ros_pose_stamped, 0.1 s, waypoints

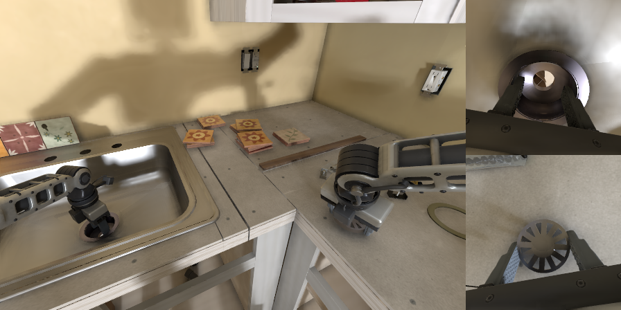R 508 -113 941, 39 -23 -89, -50 -86 0, 68. L 381 569 761, 0 1 -100, -21 -98 -1, 55. Camera 124 30 1319, 79 28 -55, 34 -94 0
right_pose: {position: {x: 0.5080, y: -0.1132, z: 0.9414}, orientation: {x: 0.939, y: -0.254, z: 0.223, w: 0.061}}
right_gripper: {position: 0.0677}
left_pose: {position: {x: 0.3815, y: 0.5687, z: 0.7609}, orientation: {x: -0.995, y: 0.104, z: 0.000, w: 0.004}}
left_gripper: {position: 0.0550}

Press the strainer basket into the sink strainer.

right_pose: {position: {x: 0.5079, y: -0.1133, z: 0.9417}, orientation: {x: 0.939, y: -0.256, z: 0.221, w: 0.057}}
right_gripper: {position: 0.0554}
left_pose: {position: {x: 0.3816, y: 0.5693, z: 0.7599}, orientation: {x: -0.995, y: 0.102, z: -0.002, w: -0.004}}
left_gripper: {position: 0.0683}
